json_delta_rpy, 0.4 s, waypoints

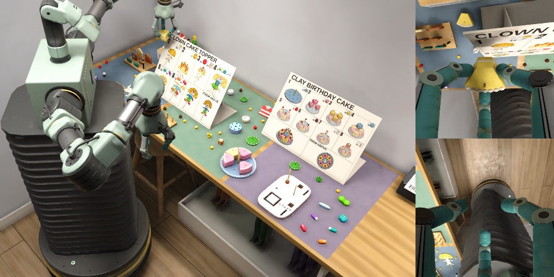R 331 -329 1111, 1 0 -100, -100 -5 -1, 53, tips 0 -35 147, 30 17 147, -30 18 146. L 384 467 1072, -5 5 -100, 90 -44 -7, 37, tips 0 26 146, 22 -13 146, -23 -13 146. Base. Camera 365 -1255 2018, 11 72 -68, 99 -10 4

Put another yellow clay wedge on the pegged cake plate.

{"right": {"position": {"x": 0.4, "y": 0.6, "z": 0.0}, "grip": 0.37, "thumb": {"thumb_x": 0.0, "thumb_y": 0.2, "thumb_z": 0.0}, "index": {"index_x": 0.1, "index_y": 0.0, "index_z": -0.1}, "middle": {"middle_x": -0.2, "middle_y": 0.2, "middle_z": -0.1}}, "left": {"position": {"x": -39.1, "y": -42.5, "z": -126.8}, "rotation": {"roll": -1.1, "pitch": -0.2, "yaw": -0.3}, "grip": 0.16, "thumb": {"thumb_x": 0.0, "thumb_y": -10.6, "thumb_z": -3.8}, "index": {"index_x": -11.9, "index_y": 7.1, "index_z": -4.9}, "middle": {"middle_x": 12.6, "middle_y": 7.3, "middle_z": -4.9}}}
